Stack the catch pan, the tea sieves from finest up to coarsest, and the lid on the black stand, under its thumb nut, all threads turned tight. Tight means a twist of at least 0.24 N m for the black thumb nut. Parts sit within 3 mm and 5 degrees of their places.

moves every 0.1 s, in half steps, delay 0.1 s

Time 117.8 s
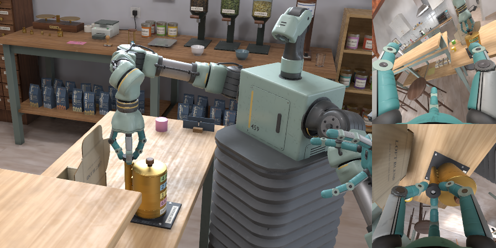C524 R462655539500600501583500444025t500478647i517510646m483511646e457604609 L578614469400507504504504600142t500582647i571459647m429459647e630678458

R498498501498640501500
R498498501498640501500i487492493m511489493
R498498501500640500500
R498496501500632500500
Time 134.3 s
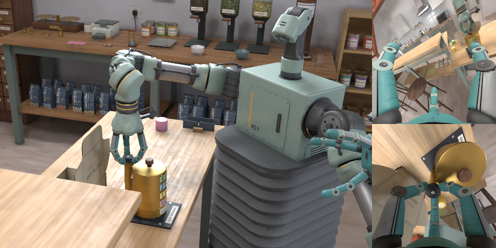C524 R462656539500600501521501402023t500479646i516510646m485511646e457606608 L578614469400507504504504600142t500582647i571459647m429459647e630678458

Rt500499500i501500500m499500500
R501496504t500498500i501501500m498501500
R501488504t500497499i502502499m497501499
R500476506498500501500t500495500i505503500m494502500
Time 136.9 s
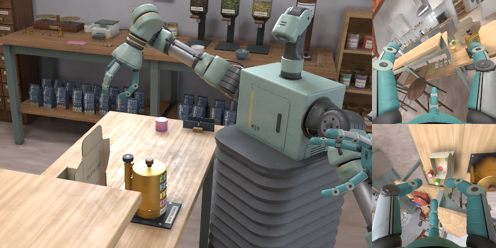C524 R446618578455588483556513419055t500464646i531518646m470518647e470590654 L578614469400507504504504600142t500582647i571459647m429459647e630678458

done
